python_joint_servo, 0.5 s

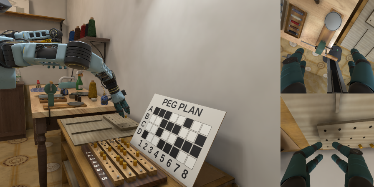R joints 100 75 -118 100 -116 59 158, 521 -450 104, 36 -23 -90, 53 85 0, 23, tips 18 -20 131, 19 20 131, -19 19 131, -19 -19 131. L joints 117 31 -97 88 -67 97 -32, 480 111 340, 0 0 -100, 0 -100 0, 112, tips 19 66 131, 19 -66 131, -19 -66 131, -19 66 131. Torso joints 663. Base. Camera -326 -1101 383, 83 54 -15, 55 -84 4
right.servo_j([1.738, 1.310, -2.062, 1.754, -2.027, 1.028, 2.750])
right.gripper.move(0.023)
right.move_thumb(0.018, -0.020, 0.131)
right.move_index(0.019, 0.020, 0.131)
right.move_middle(-0.019, 0.019, 0.131)
right.move_ring(-0.019, -0.019, 0.131)
left.servo_j([2.042, 0.535, -1.699, 1.544, -1.172, 1.696, -0.562])
left.gripper.move(0.112)
left.move_thumb(0.019, 0.066, 0.131)
left.move_index(0.019, -0.066, 0.131)
left.move_middle(-0.019, -0.066, 0.131)
left.move_ring(-0.019, 0.066, 0.131)
torso.move(0.663)
base.move(0.000, 0.000, 0.000)

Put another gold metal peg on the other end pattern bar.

right.servo_j([1.606, 0.871, -1.957, 1.261, -1.779, 0.894, 2.392])
left.servo_j([2.042, 0.535, -1.699, 1.545, -1.170, 1.697, -0.562])
